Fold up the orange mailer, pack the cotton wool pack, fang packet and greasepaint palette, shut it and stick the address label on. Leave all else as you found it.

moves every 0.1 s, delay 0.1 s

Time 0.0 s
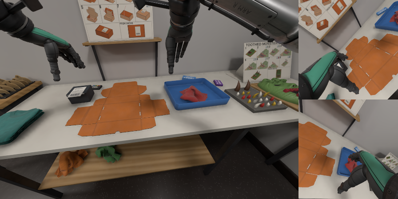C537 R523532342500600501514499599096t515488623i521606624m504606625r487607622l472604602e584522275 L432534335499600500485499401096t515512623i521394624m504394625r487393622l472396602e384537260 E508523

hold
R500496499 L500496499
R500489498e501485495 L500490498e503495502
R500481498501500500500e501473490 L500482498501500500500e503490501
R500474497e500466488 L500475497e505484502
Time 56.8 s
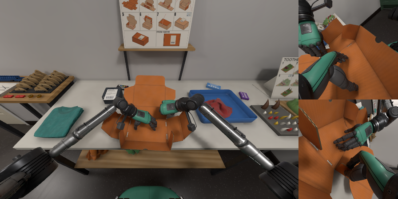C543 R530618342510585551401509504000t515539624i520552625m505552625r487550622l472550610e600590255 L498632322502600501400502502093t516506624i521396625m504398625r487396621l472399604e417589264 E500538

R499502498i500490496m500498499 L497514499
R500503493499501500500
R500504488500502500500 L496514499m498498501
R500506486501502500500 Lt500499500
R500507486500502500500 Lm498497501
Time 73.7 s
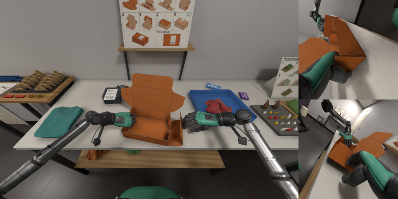C543 R555619316457590512413455519042t515519624i521575625m504577625r488576622l472578609e600597227 L474631331506583555401500510005t514460622i520441624m504440624r487438621l473438609e400589242 E500538

R480494504505502506500t500497500i500503500m500504500r500503500l500503500 Lt503489496m500503499
R479493505506503508500i500504501 Lt503490496i500504498
R478493506507503511500t500497500i500506501m501504500r500502500l500502500 Lt503489496i500505498
R477494507508504513500i500506501m500501500r500502500l500502500 Lt503487495i500506498
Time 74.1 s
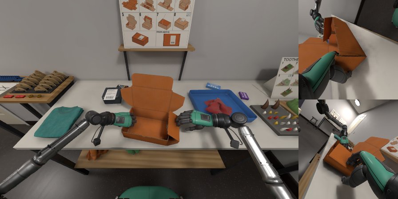C543 R546615318447582522420443518048t515516624i521577625m504581625r488579621l472581609e594601225 L474631331506583555401500510005t514461622i521441624m504440624r487438621l473438609e400589242 E500538

R476495508508504513500i499505500m500499500 Lt504484494i500508498m500504499r501503499
R474496508508505511500 Lt504483493m500505498
R474498509507505508500m500498500 Lt504482493i500509497
R477500508505504502500 Lt503483493i500508497r500502499
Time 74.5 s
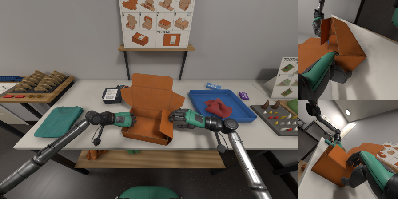C543 R536613321437569535431429515051t515515624i520582625m504580625r488580621l472582609e584605222 L474631331506583555401500510004t514460622i521442624m504440624r488438621l473438609e400589242 E500538

R481501507503503496500t500499500m500501500 Lt503485494
R484502506501503489500i501500500m500501500 Lt503486495i499506498m500504499
R487504506498502483500t500501500i501498500m500499500r500499500l500499500 Lt503488495r500501500
R490505505497501479500t500504500i500499500 Lt503488496i500505499
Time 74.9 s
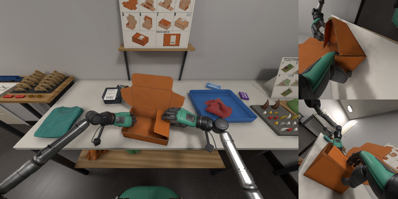C543 R529614324449577538422440517052t515514624i521582625m504580625r488580621l472582609e584605224 L474631331506583555401500510005t514460622i520442624m504440624r488438621l473438609e400589242 E500538

R492506504496500477500t501510499i500495499m500497499r500498500l500498500 Lt503489497
R493507503497501478500t501512498i500494499m500497499r500496500l500496500 Lm500503499
R495508502498501480500t500505500i500497500m500499500r500496500e505497515 Lt502490497i500504499
R496509500501500482500t501505499i500497500m500499500r500496500l500496500e502498511 Lt502491497i500503499l500501500
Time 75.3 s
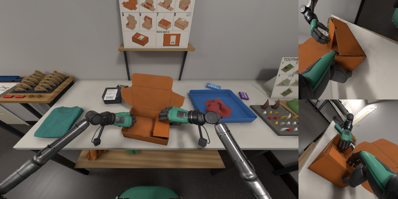C543 R527617325476591535407468520043t515520624i521578625m504576625r488576622l472578609e589603231 L474631331506583556401500510005t514461623i521442624m504440625r488438622l473438609e400589242 E500538

R498511500503498484500t501504500e503498507 Lt502493497i500502499m500502499
R500511499505498487500t501505500i500497500m500498500r500497500l500497500 Lt502494498i500501500
R501511499506497491500m500498500 Lt502495499m500501500
R503510499508497497500t501504500i500497500m500497500r500497500l500498500 Lt502491497i500503499m500502499
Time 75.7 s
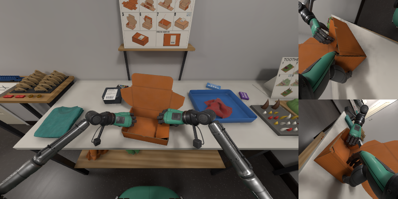C543 R528621324493591541402486516038t515523624i521576625m504575625r488573622l472575609e591602232 L474631331506583556401500510006t514461623i521442624m504440624r488438622l473438610e400589242 E500538

R504510498509497502500t500504500i500497500m500497500l500498500 Lt502490496
R505509498508497505500i500496500m500497500r500497500l500497500 Lm501503499
R505509499507497505500t500504499 Li500504499
R505509500507497504500t500504499i500496500m500497500r500497500l500497500 Lt502487496i500505499m500504500
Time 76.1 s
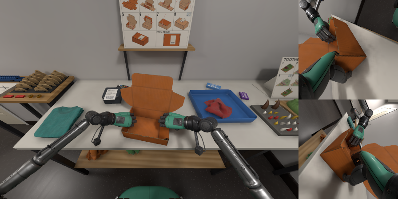C543 R530624324487585551403479510031t515527624i520575625m504572625r488570621l472572609e593601225 L474631331506583555401500510005t514461622i521442624m504440624r488438622l473438610e400589242 E500538

R505508499507497503500t500505499i500495500 Lt502485495i500506498m500504499l500502499
R505508499505499501500t500505499i501494499
R504508500504500498500t500505499i501493499m500497499 Lt502488496i500505499
R503508500502501497500t501504499i501492499m500496499 Lt502491497i500504499m500503499l500501500
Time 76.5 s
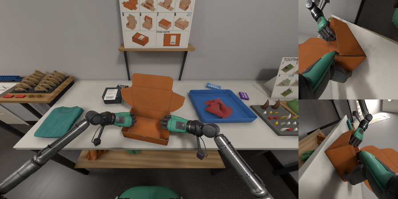C543 R531626323484580558403477505025t515532622i521574625m504571625r488568622l472570609e594601221 L474631331506583556401500510005t514461623i521442624m504440625r488438622l472438609e400589242 E500538

R502508500500501497500t501504499 Lt501492497i500503499
R501510501499502498500t501505499i500491499m500495499r500498500l500498500 Lt501494498i500502500m500502500l501500500
R501512501499502497500t501506498i500491498m500495499r500497500 Lt501495498i500501500r499500500l501501500
R501513501498502496500t501507498i500490498m501494499l500498500
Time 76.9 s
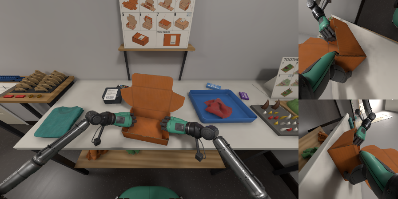C543 R531628323488580559402480508020t515535622i521571625m504569624r488567622l472568609e594601220 L474631331506583556401500510006t514461623i521442624m504440625r487438622l473438609e400589242 E500538

R501513501498503494500t501508498r500497499l500498500 Lt501496499m500502499l499500500
R500514501498504493500t502509498i500492499m500496500 Li500500501
R498515502498505492500t502510497i500493499m500496499r500498499l500498500 Lt501495498r501500500
R497515502499505491500t502510497i500494499m500496499r500499500l500498500 Lt501495498r501501500l500501500
